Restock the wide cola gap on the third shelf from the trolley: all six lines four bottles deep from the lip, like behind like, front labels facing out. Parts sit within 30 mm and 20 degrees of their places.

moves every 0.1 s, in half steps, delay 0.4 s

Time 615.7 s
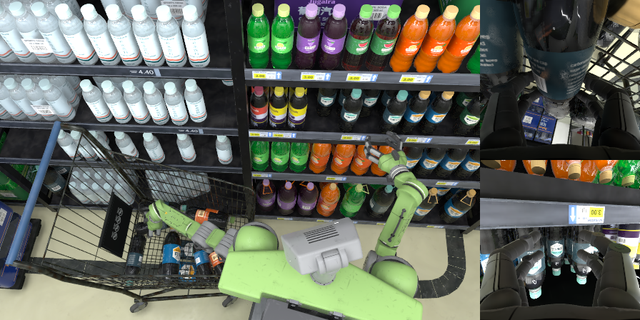C562 R608831439478525594403500477060t518462646i518538646m482537647r482463646e602874334 L367973409462593503527514405058t518536647i518462647m482460646r482537647e449883367

L499480498
L497464497
L497452495
L498446493
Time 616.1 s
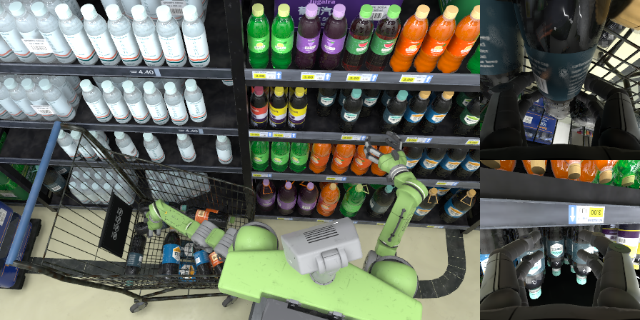C562 R608831439478525594403500477060t518462646i518538646m482537647r482463646e602874334 L367973409462592502527514405052t518534646i518465646m482463646r482536646e448883367

L498448493
L496448493
L499448496
L503448497
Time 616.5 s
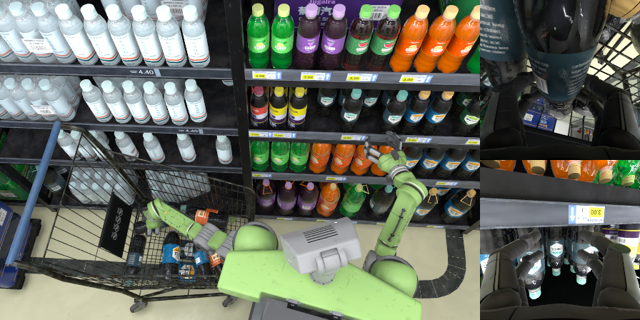C562 R608831439478525594403500477060t518462646i518538646m482537647r482463646e602874334 L366966409462592503527514405053t518534646i518465646m482463646r482536646e451886365

L509448498
L511442499
L515428498
L518414496
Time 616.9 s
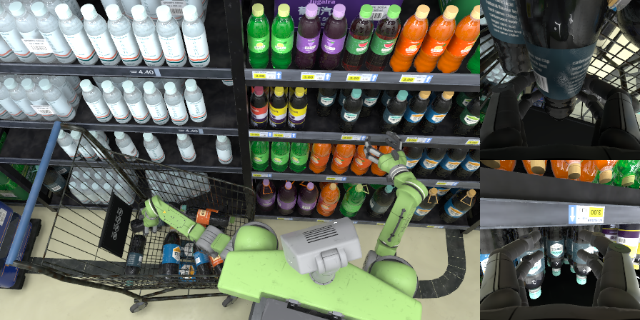C562 R608831439478525594403500477060t518462646i518538646m482537647r482463646e602874334 L366956408461592502527514405053t518534646i518465646m482463646r482536646e454887363

L517408498
L517412498
L515428498
L511446499
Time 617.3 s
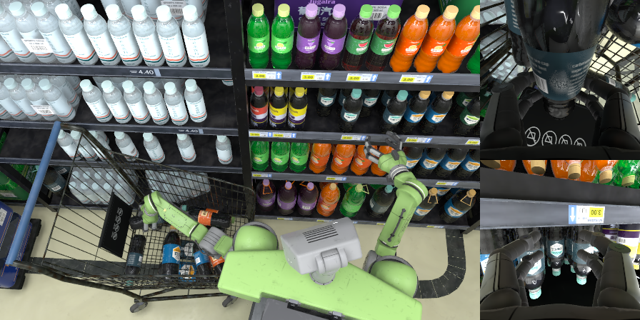C562 R608831439478525594403500477060t518462646i518538646m482537647r482463646e602874334 L368945408461592503527514405052t518534646i518465646m482463646r482536646e456887362

L507470498
hold
hold
hold
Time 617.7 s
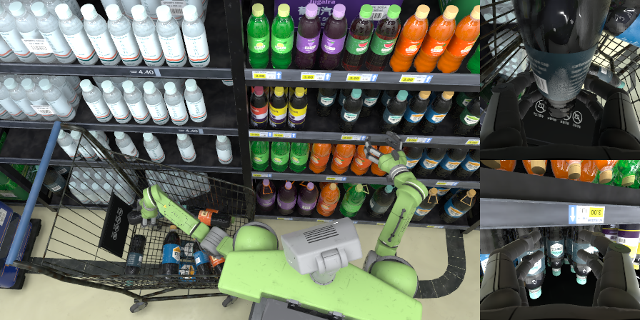C562 R608831439478525594403500477060t518462646i518538646m482537647r482463646e602874334 L371929407462592503527514405052t518534646i518465646m482463646r482536646e457886361

R503498497 L501494498501500498500
R503490497e499490502 L501486498e495494503
R503474497e501478504 L502470499e497482503
R503460497e502466507 L502454499e497470503
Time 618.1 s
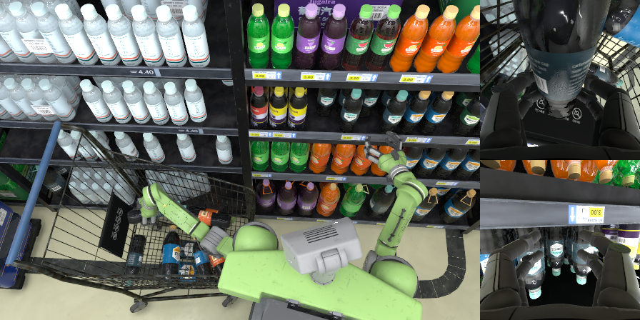C562 R608831439478525594403500477060t518462646i518538646m482537647r482463646e602874334 L372927407462592503527514405052t518534646i518465646m482463646r482536646e457885362

R503460497e501464504 L502454499e498466501
R503468497e499470502 L501464496e498468501
R501470496e498470499 L501468496e499470502
R501470496e498470499 L501466498e499470502
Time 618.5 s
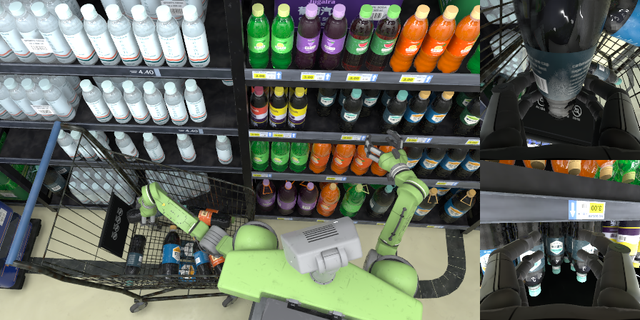C562 R608826439478525594403500477060t518462646i518538646m482537647r482463646e603869335 L371922408462593503527514405052t518534646i518465646m482463646r482536646e457882362

R501470496e499472502 L502466499e499470502
R503472497e499474502 L502468499e500470500
R503472497e500472500 L503466497e500470500
R503472497e498472499 L503466497e500470500
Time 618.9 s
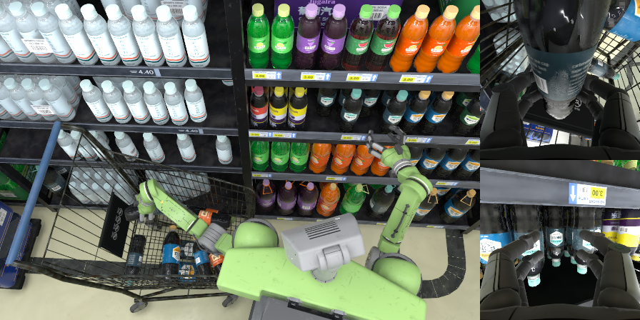C562 R608819439478525594403500477060t518462646i518538646m482537647r482463646e603863335 L371916407462593503527514405052t518534646i518465646m482463646r482536646e456876362

R503470497e499472502 L502466499e499468502
R503470497e499472502 L502466499e499468502
R503472497e498470499 L501466498e499470502
R501480496e497476495 L501474496e500472500
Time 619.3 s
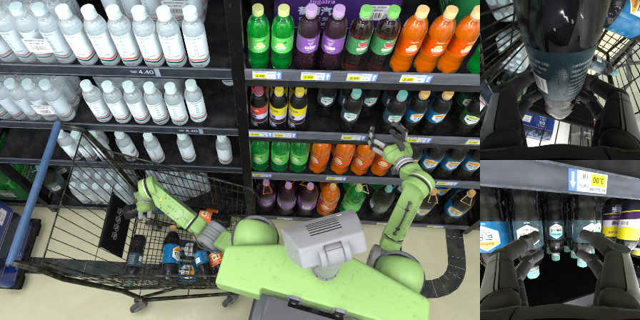C562 R608814439478525594403500477060t518462646i518538646m482537647r482463646e603859335 L371911407462593503527514405052t518534646i518465646m482463646r482536646e456871362

Re497486495 Le500480500
hold
hold
hold
